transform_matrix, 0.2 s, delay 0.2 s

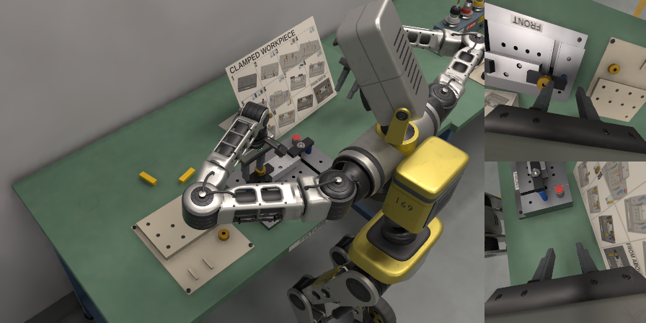R 351 -259 150, 4 50 -86, 100 -8 0, 41. L 327 193 139, 0 0 -100, 4 100 0, 43. Base. Camera -303 875 1185, 48 -48 -74, -71 -71 1
right matrix: 0.067 0.997 0.038 0.351 0.862 -0.076 0.501 -0.259 0.503 -0.001 -0.865 0.150; gripper: 0.041
left matrix: -0.999 0.043 0.002 0.327 0.043 0.999 -0.001 0.193 -0.002 -0.001 -1.000 0.139; gripper: 0.043
base: 0.000 0.000 0.000

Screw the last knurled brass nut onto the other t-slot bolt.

right matrix: 0.066 0.997 0.038 0.351 0.861 -0.076 0.502 -0.259 0.504 0.000 -0.864 0.150
left matrix: -0.793 -0.609 0.004 0.322 -0.609 0.793 0.001 0.220 -0.004 -0.002 -1.000 0.130
